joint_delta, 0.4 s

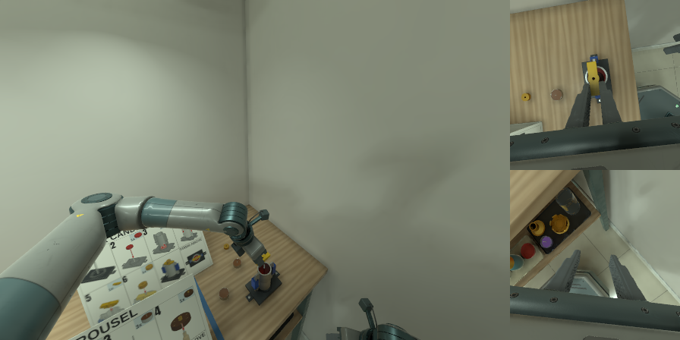R joints 16 59 -58 132 -153 69 76, 407 -260 781, 33 16 -93, -11 -97 -21, 56. L joints 81 29 -92 120 -113 74 45, 543 17 982, 22 -25 -94, -74 -67 1, 17. Torso joints 791. Base. Camera 147 3 1546, 89 5 -45, 6 -100 0

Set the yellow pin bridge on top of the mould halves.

R500501500500501500500500 L478485489484471489495483 B500500500
